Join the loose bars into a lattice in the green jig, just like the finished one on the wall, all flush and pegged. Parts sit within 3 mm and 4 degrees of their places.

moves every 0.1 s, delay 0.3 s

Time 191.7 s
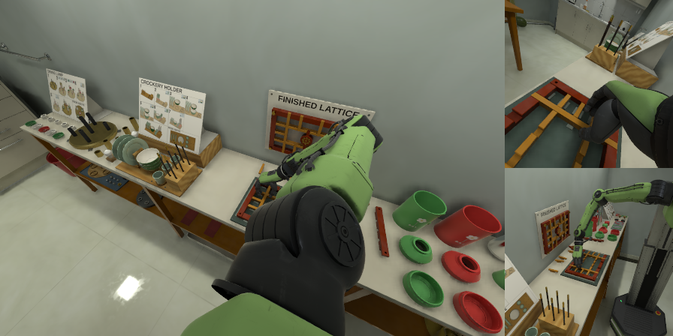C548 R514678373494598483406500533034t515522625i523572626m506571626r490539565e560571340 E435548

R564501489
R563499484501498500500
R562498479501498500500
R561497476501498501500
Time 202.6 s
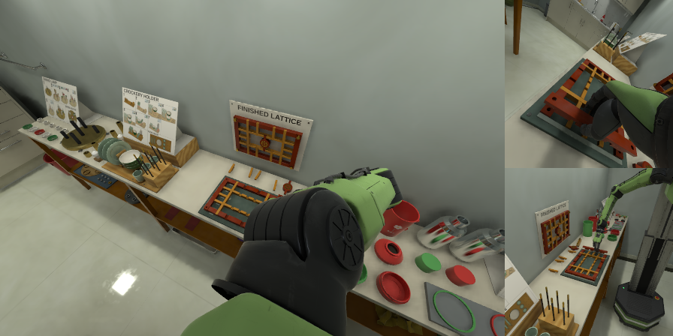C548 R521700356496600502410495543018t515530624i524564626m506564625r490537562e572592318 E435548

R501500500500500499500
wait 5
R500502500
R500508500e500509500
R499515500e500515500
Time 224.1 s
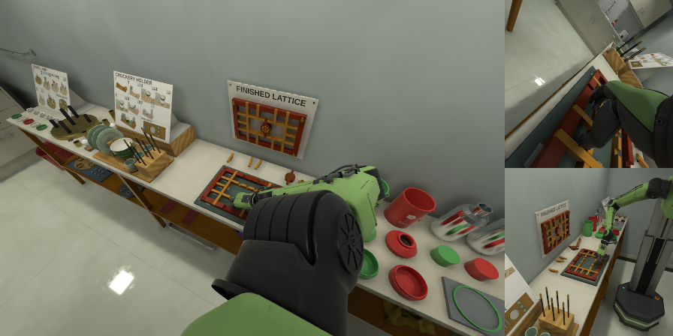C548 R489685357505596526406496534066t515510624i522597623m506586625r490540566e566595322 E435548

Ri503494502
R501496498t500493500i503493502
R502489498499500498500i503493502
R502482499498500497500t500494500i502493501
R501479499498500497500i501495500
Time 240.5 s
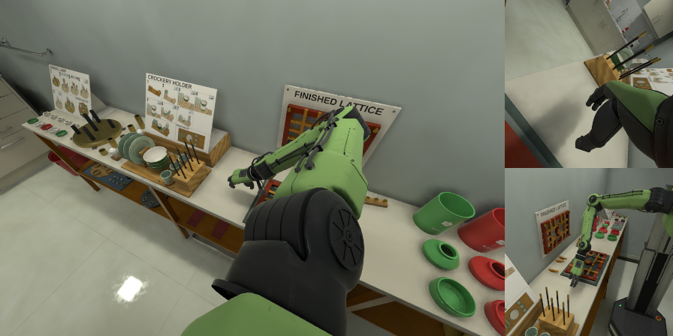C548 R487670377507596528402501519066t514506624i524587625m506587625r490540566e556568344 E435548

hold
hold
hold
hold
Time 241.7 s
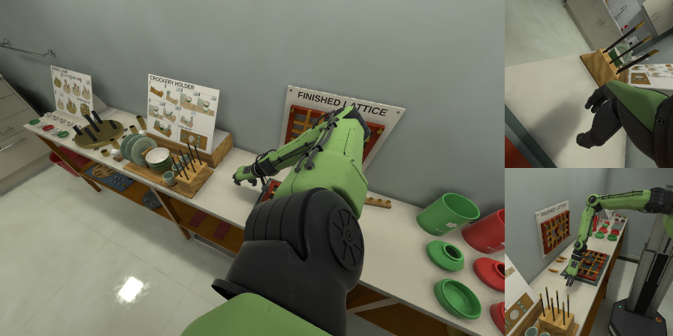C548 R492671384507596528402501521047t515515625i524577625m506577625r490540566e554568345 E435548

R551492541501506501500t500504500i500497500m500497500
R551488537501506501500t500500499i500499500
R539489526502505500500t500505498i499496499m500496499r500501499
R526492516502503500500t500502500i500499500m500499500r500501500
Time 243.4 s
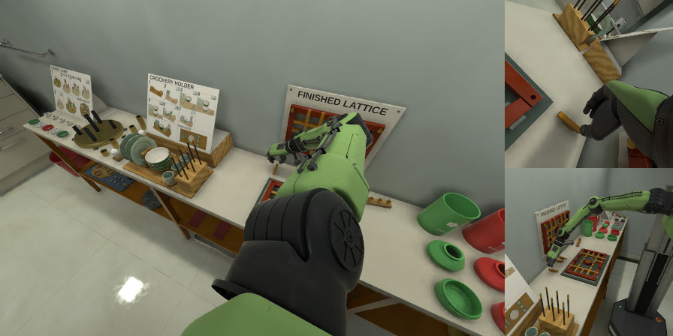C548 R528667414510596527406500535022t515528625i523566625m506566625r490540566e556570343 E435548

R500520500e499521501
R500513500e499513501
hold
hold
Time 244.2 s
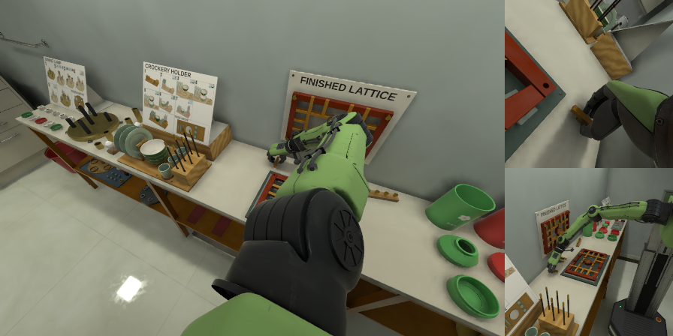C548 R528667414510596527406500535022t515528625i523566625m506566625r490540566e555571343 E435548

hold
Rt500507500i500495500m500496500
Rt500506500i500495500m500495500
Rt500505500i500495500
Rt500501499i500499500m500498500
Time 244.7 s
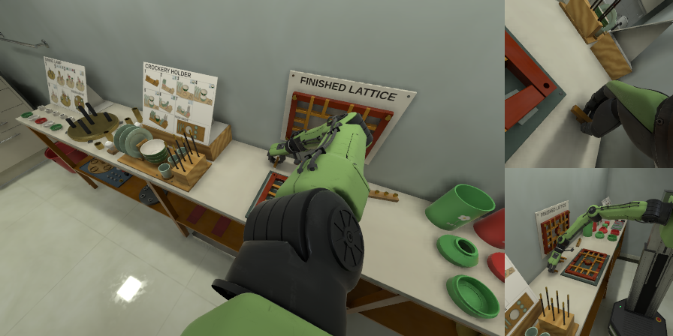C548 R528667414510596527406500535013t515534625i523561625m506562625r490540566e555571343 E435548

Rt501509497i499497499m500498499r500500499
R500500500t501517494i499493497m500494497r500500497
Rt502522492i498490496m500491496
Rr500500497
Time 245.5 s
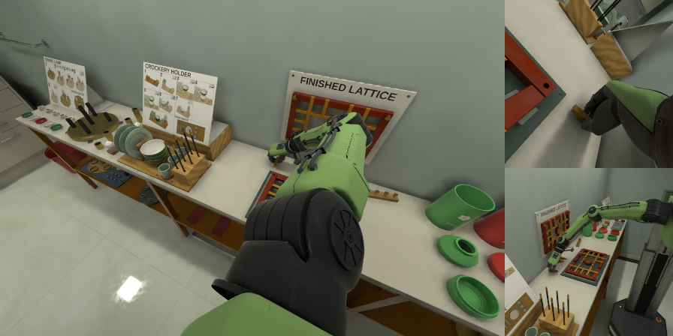C548 R528667414510596527406500535007t515538625i523559625m507560625r490540562e555571343 E435548

Rm500491496r500501497
Rr500498502
Rr500498502
Rm499491496
Rr500498502
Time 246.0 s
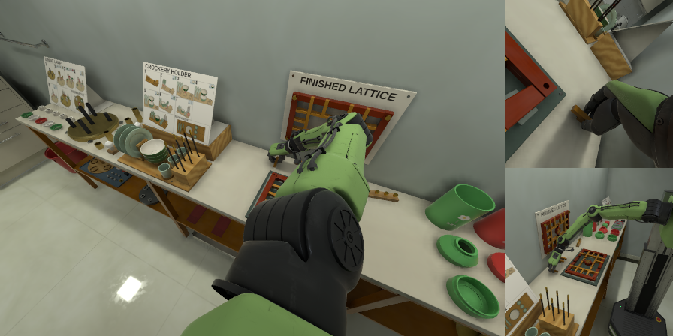C548 R528667414510596527406500535007t515537625i524559625m506560625r490541558e555571343 E435548

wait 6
R500498500
R500491500e500492500
R500483499e500483500
R500476499e500477500
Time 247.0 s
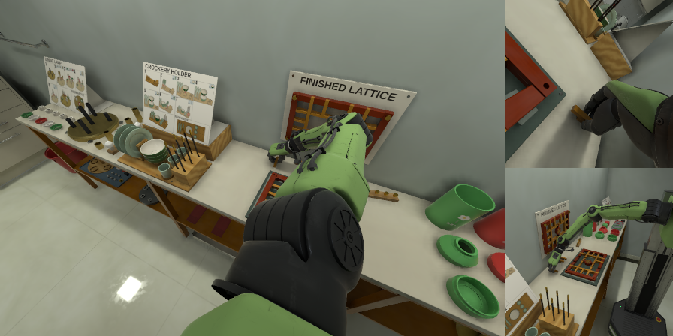C548 R528667414510596527406500535007t515537625i524559625m507560625r490537562e555571343 E435548

R500476498e500476500
R500479499e501479499
R500487499e501486499
hold
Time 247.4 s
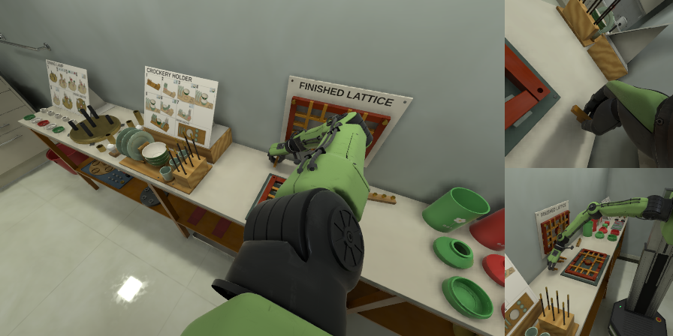C548 R528666414510596527406500535007t515537625i524559625m507560625r490537562e555571343 E435548

hold
hold
hold
hold
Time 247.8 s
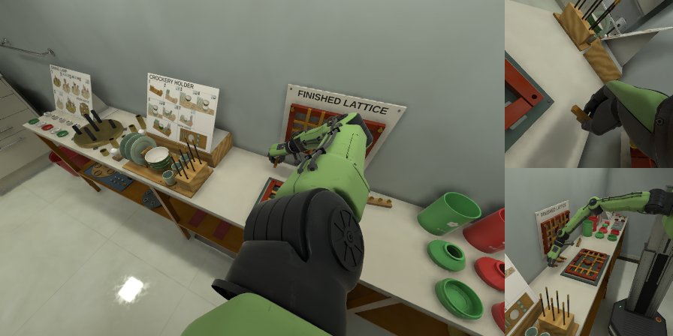C548 R528667414510596527406500535007t515537625i524559625m507560625r490537562e556571343 E435548

R490503494
R478508487500501499500
R464512478499501499500
R456512469499502499500
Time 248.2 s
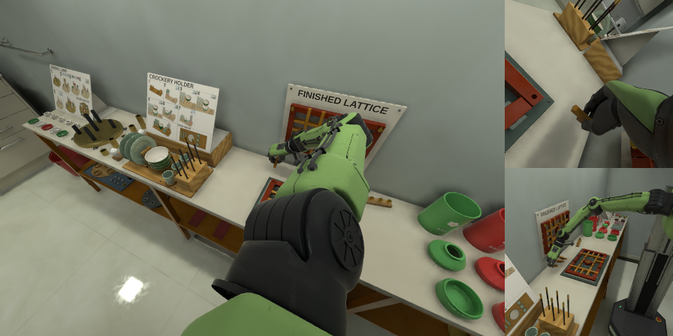C548 R528667414510596527406500535007t515537625i524559625m507560625r490537562e556571343 E435548

R453510463
R455507460500502500500
R457502458501503501500
R459498455501503501500
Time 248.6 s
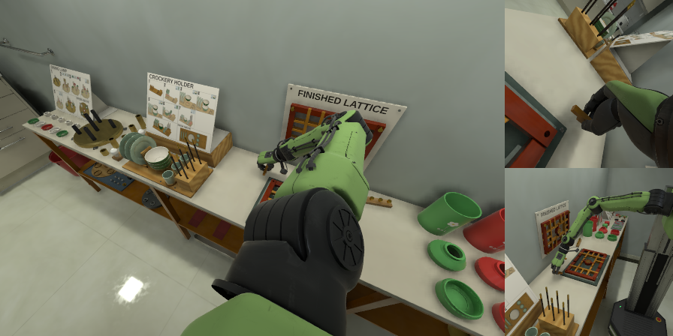C548 R513672403512596526407502537007t515537625i524559625m507560625r490537562e555570343 E435548

R461493453501502501500
R464489452501502502500
R467486452500502503500
R472483453500503503500
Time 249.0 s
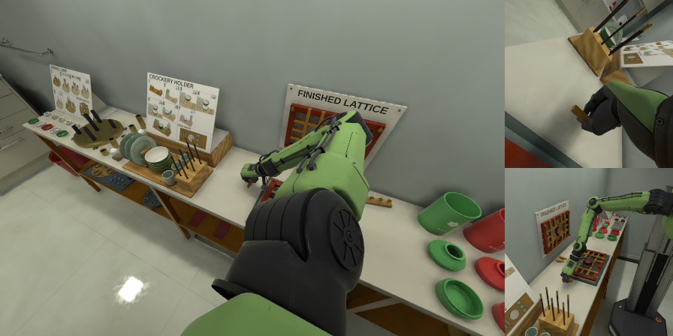C548 R495672385513595527408501540007t515537625i524559625m507560625r490537562e555570343 E435548

R480485464
R488489477500501502500
R494495489
hold
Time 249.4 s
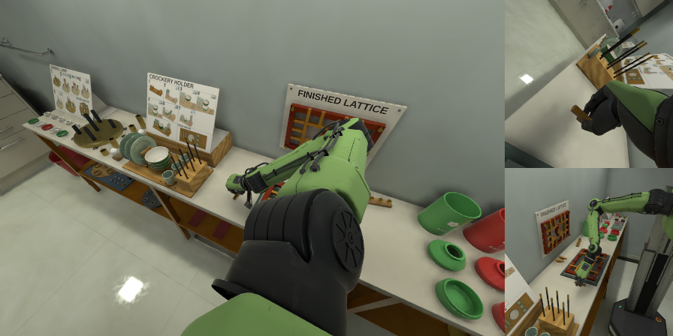C548 R482666365510596527410497544007t515537625i524559625m507560625r490537562e557574341 E435548

hold
R500500500500500500500
hold
B499500500
B493500500
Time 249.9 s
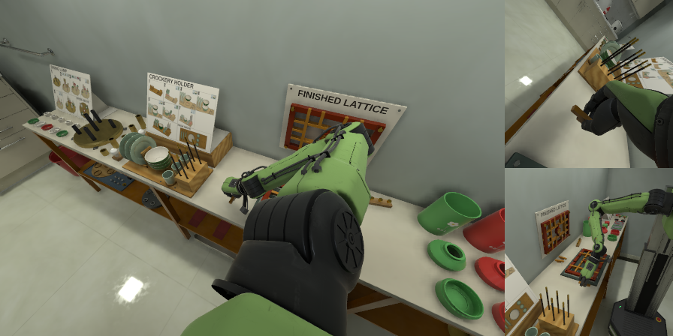C548 R480664361510596527410496544007t515537625i524559625m507560625r490537562e558576340 E435548

B481500500
B466500500
B454500500
B445500500
B439500500
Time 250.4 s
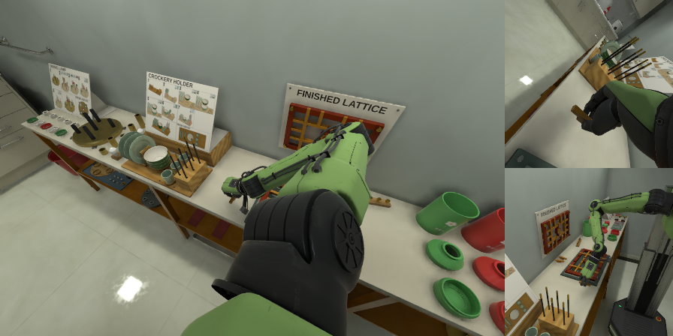C549 R480665361510596527410497544007t515537625i524559625m507560625r490537562e559575339 E435548

B436500500
B437500500
B442500501
B450500501
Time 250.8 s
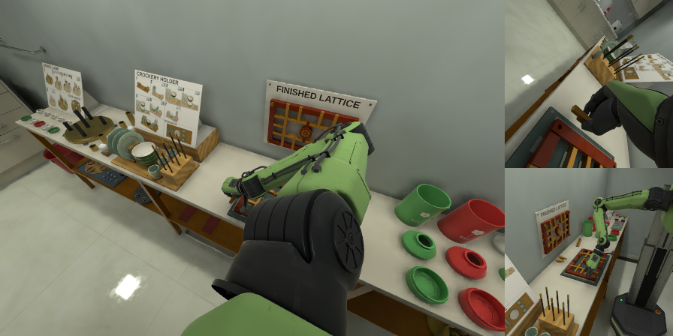C548 R480664361510596527410497544007t515537625i524559625m507560625r490537562e558576340 E435548

B461500500
B474500500
B488500500
hold
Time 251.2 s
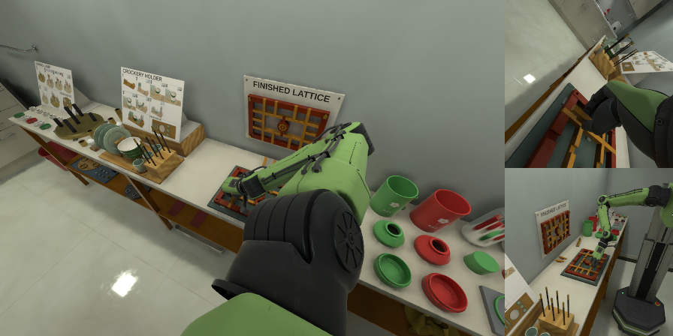C548 R479664362509596527410496544007t515537625i524559625m507560625r490537562e557576340 E435548

hold
hold
hold
hold
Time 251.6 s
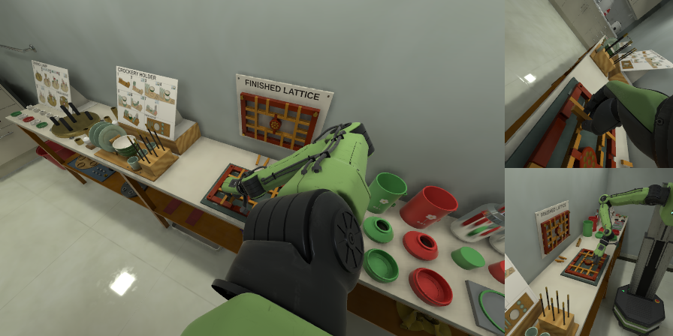C548 R479664361509596527410496544007t515537625i524559625m507560625r490537562e557576340 E435548

hold
hold
hold
R500504500e500504500
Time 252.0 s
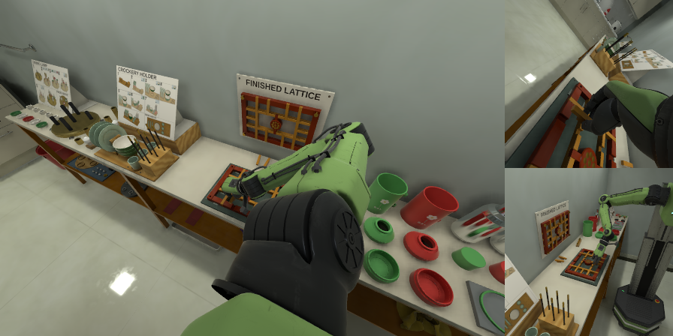C548 R480664361509596527410496544007t515537625i524559625m507560625r490537562e557576340 E435548

R500509500e500510500
R500512500e500513500
R499510500e500510501
Re499504501
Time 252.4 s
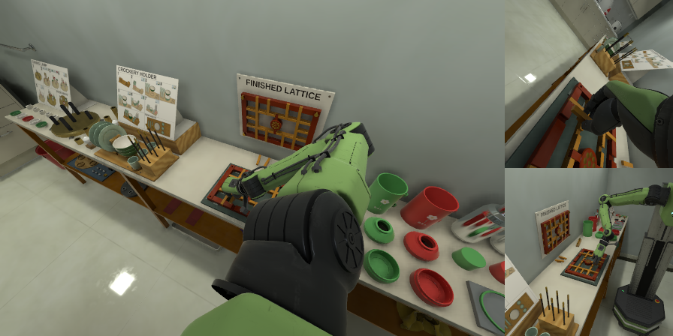C548 R480664361510596527410496544007t515537625i524559625m507560625r490537562e558576340 E435548

R500500499
hold
hold
hold
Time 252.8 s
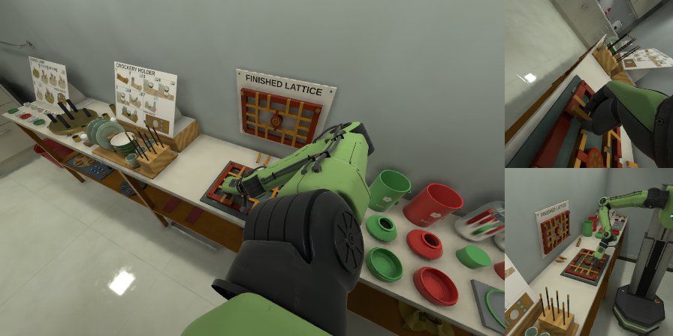C548 R480664361510596527410496544007t515537625i524559625m507560625r490537562e558575340 E435548

R502502499
R504504498500501499500
R504504498
R503502498
hold
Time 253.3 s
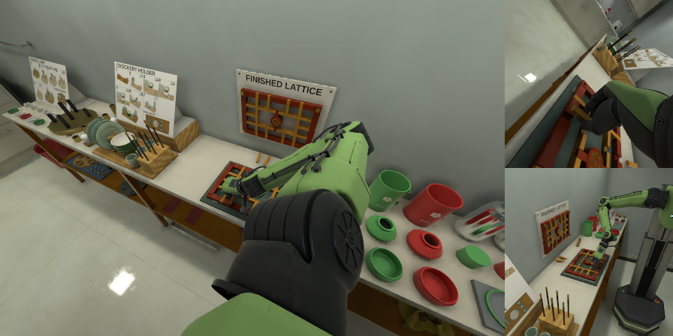C548 R480664361510596527410497544007t515537625i524559625m507560625r490537562e558576340 E435548

hold
hold
hold
hold
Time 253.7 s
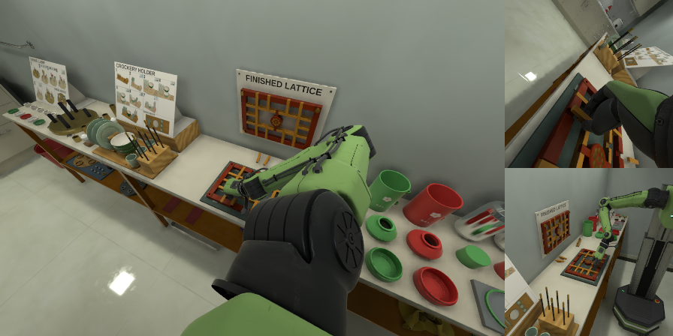C548 R481666360511596527411498545007t515537625i524559625m507560625r490537562e559577339 E435548

R500502500
R500507500e501508499
R500511500e500511500
R500511500e499510502
Re499505501
hold
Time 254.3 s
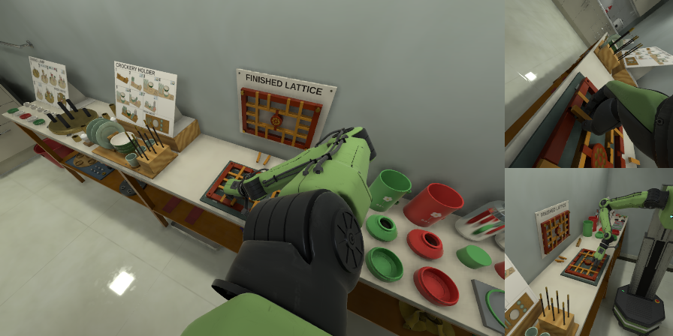C548 R481666361511596527411497545007t515537625i524559625m507560625r490537562e559577338 E435548

hold
hold
R500500498
R499500497
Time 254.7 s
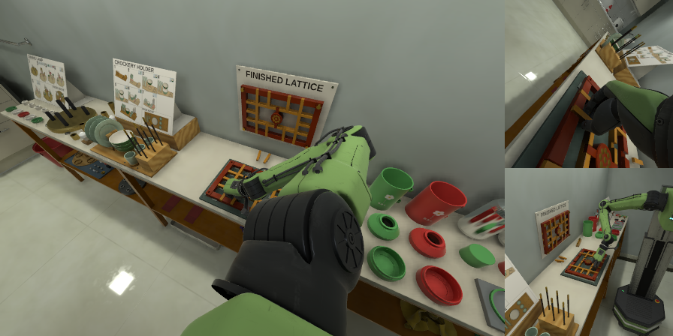C548 R481666361511596527411497545007t515538625i524559625m507560625r490537562e559577339 E435548

R500500498
R501500499
R501501500
R501501501
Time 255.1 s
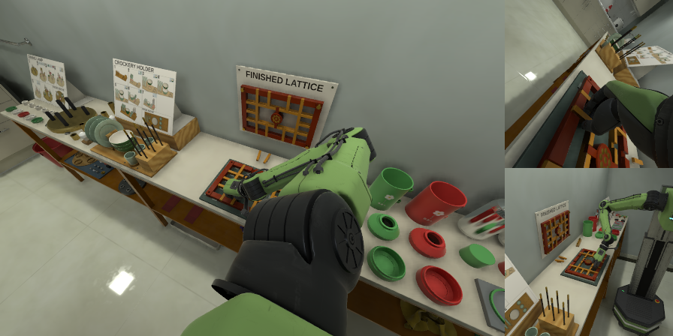C548 R481666360511596527411497545006t515538625i524559625m506560625r490537562e559578338 E435548

R500501500
R499500499
R499500498
hold
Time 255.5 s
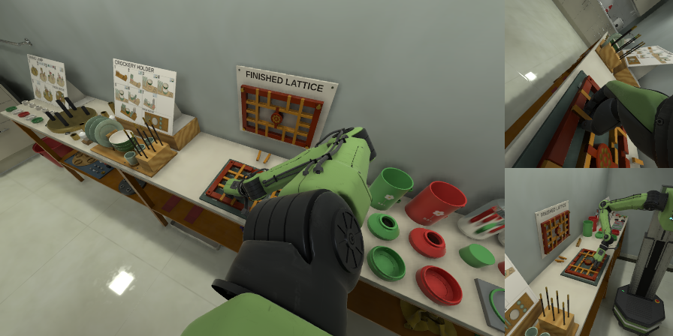C548 R481666361511596527411497545007t515538625i524559625m506560625r490537562e559578338 E435548

R500500499
R501501500
hold
R500501499
hold
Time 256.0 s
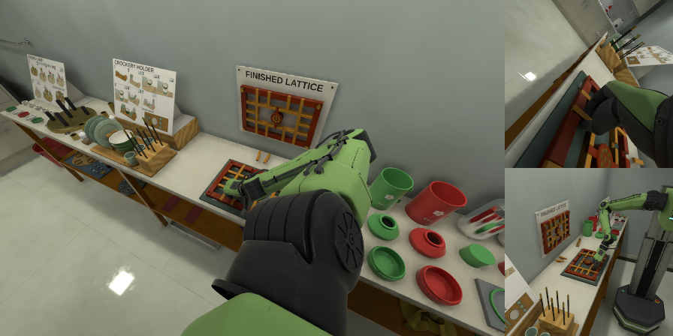C548 R481666360511596527411497545006t515538625i524559625m506560625r490537562e559579337 E435548

hold
hold
hold
hold
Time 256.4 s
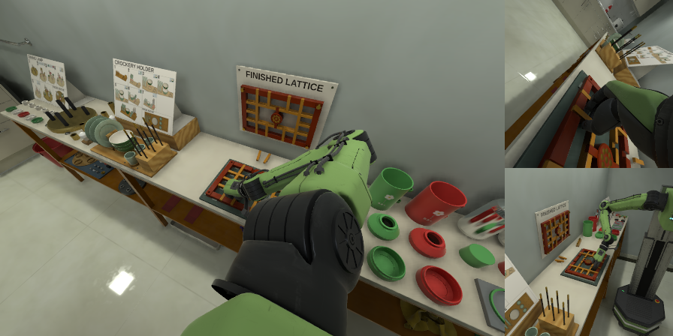C548 R481667360510596527411497545006t515538625i524559625m506560625r490537562e560579337 E435548

R499500498500500500500
R499500496
R500500497
R501500498
R501500500
R501501501
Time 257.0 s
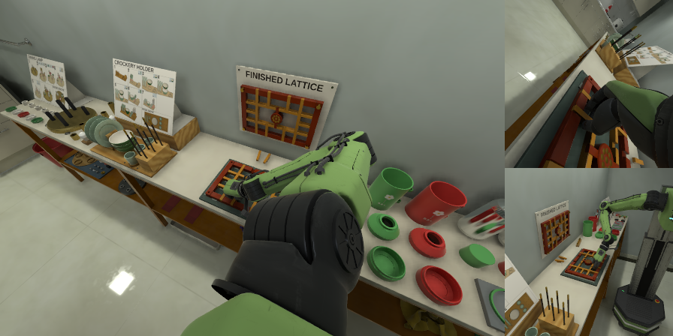C548 R481667360511596527411497545006t514538624i524559625m506560625r490537562e560580336 E435548

R500501500
R498501499
R498500498
R499500497
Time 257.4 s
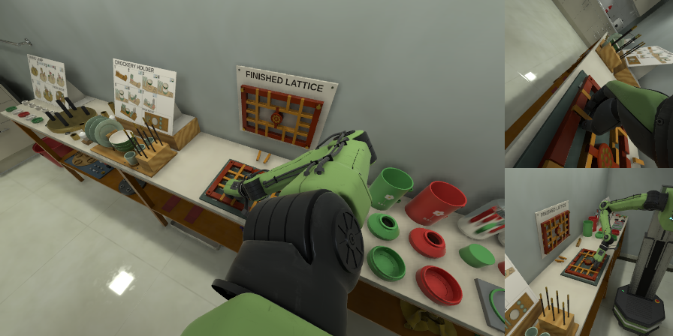C548 R481667361510596527411497545006t515538624i524559625m507560625r490537562e560579337 E435548

R500500498
R500500500
hold
R500500499
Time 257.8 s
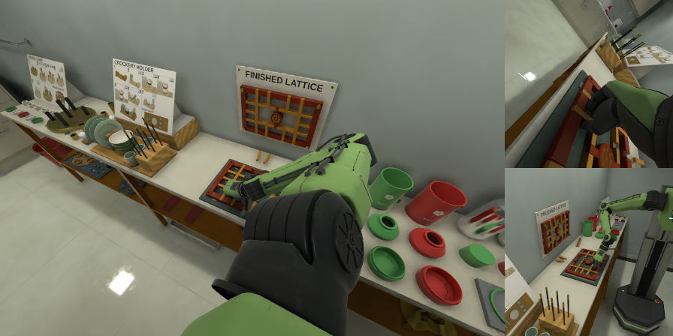C548 R481667360510596527411497545006t514538624i524559625m506560625r490537562e560581336 E435548

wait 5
Rt501510497i499494498m500495498r500499501
Rt500501500i500499500m500499500r500500499
Rt500498500i500502500m500501500r500501500
Rt500497500i500503500m500503500r500501500
Rt500497500i500504500m500504500
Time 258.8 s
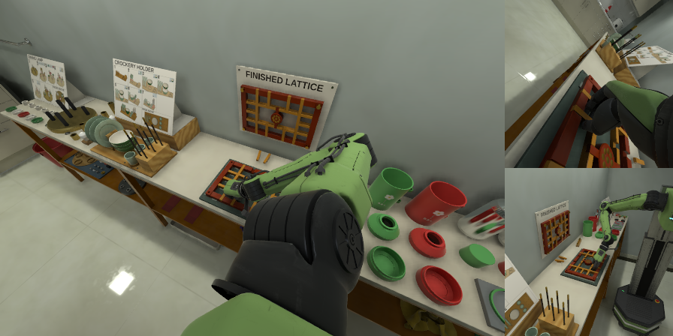C548 R481667360510596527411497545007t515537625i524559626m507560625r490536563e560581336 E435548

Rt500492500i500507500m500507500r500500501
Rm500504500r500501502
Ri500505500m499500500r500502503
Rt501498500i500503500m500498500
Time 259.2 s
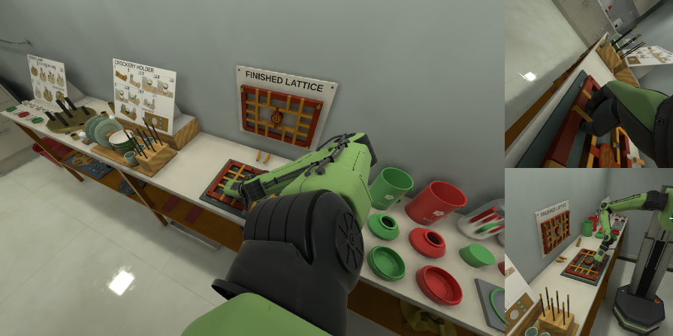C548 R481667360510596527411497545015t514534625i523563626m507564625r490537562e560581336 E435548

Rr500502502
hold
hold
R500498499i501500500
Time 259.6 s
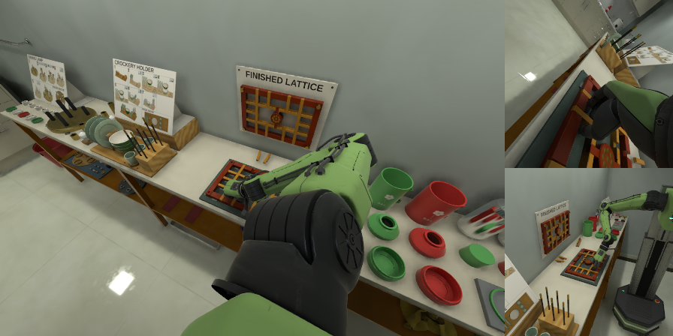C548 R481667360510596527411497545024t515528625i523569626m507566625r490539566e560581336 E435548

R500491499i501499500e500491500
R500482500i501499499e500484499
R500477500i500498500e501479498
R500478499i499498500e501480498
R500484500e501485499
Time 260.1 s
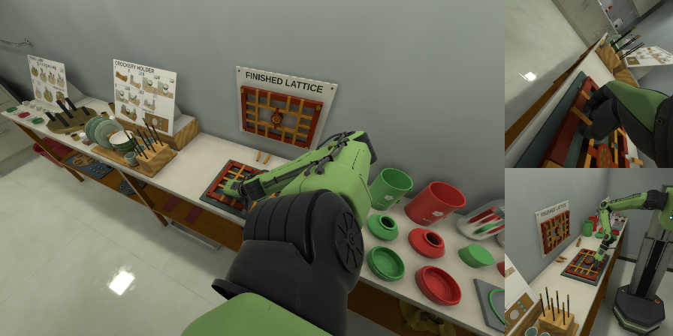C549 R481667360510596527411497545024t515528625i524569626m507566625r490540566e560581337 E435548

R500493500i500498500e500493499
Ri500499500e500498500
hold
hold
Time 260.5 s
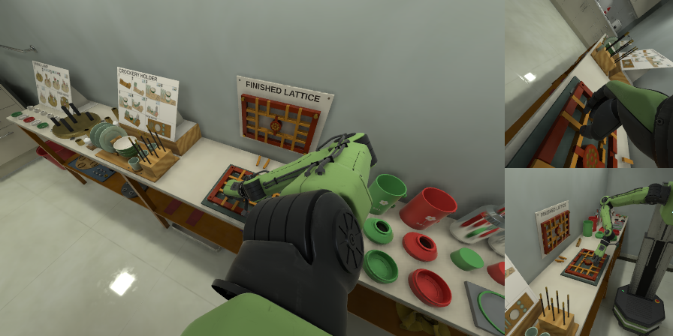C548 R481667360510596527411497545023t515528625i523567625m507566625r490540566e560581336 E435548

hold
B504500500
B517500500
B532500500
R496501502 B542500500
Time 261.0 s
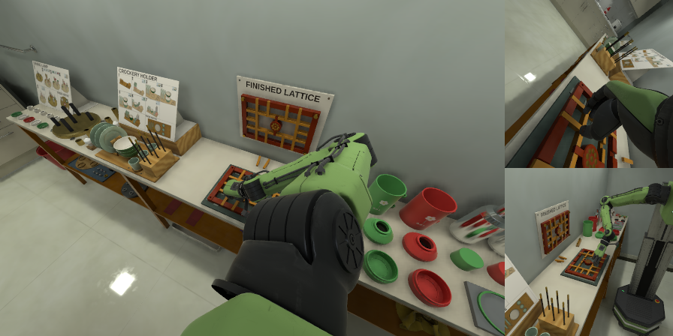C548 R481667360510596527411497545023t515528625i524566625m507566625r490540566e560581336 E435548

B541500500
B531500499
hold
hold
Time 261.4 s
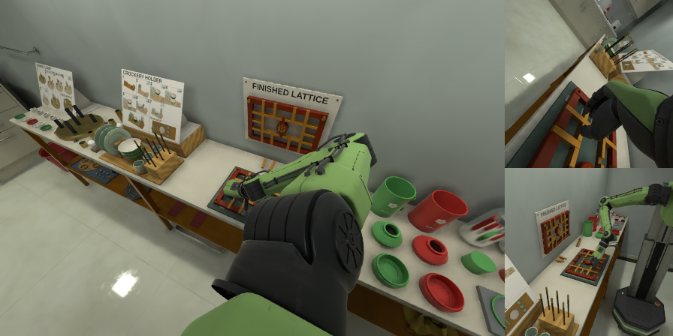C548 R481667360510596527411497545023t515528625i524566625m507566625r490540566e560581336 E435548

hold
hold
hold
hold
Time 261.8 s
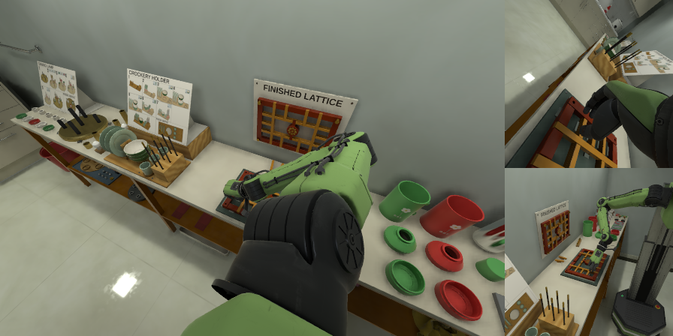C548 R481667360511596527411497545023t515528625i524566625m507566625r490540566e560580336 E435548

hold
hold
hold
hold
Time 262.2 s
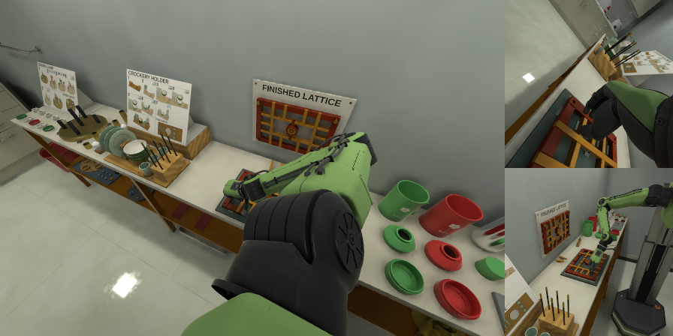C548 R481667360510596527411497545023t515528625i524566625m507566625r490540566e561580336 E435548

R500500501500501500500
R502500507500506501500
R504501516500512503500
R506501526500519505500
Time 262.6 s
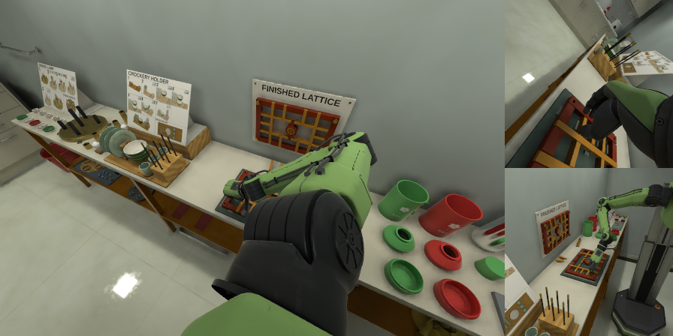C548 R481667360510596527411497545023t515528625i524566625m507566625r490540566e560580336 E435548

R508501533501525506500
R509500536502528507500
R510500536502528508500
R510499537502528508500
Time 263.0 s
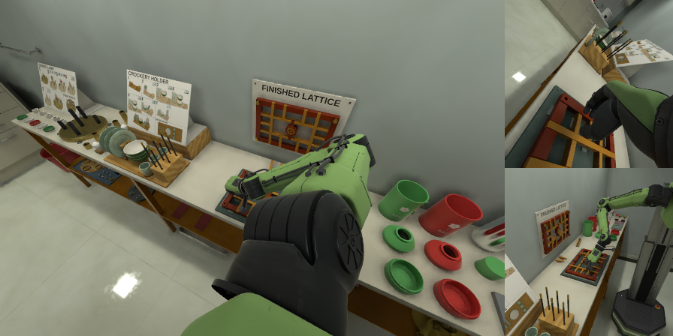C548 R483667366511596525420494559023t515528625i524566625m507566625r490540566e560582336 E435548

R510499537503528509500
R510499536503527509500
R511498535503527509500
R512498533503527509500
